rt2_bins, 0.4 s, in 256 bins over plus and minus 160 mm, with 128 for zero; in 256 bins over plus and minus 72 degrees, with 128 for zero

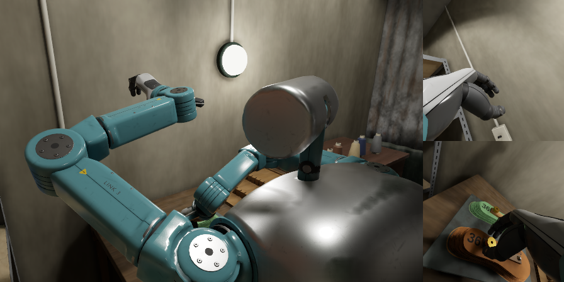R 415 55 74, 0 0 -100, 99 -14 0, 29, tips 15 25 124, 24 68 125, 6 70 125. L 589 109 470, 84 -1 -55, -53 -23 -81, 31, tips 15 -24 125, 24 -70 125, 6 -70 125. Base. Camera -218 432 614, 78 -55 -30, -58 -82 0

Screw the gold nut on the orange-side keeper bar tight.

0 128 128 128 129 128 216 179 128 128 128 128 128 128 128 128 128 128 128 128 128 128 128 171 128 128 128 128 128 128 128 128 128 128 128 128
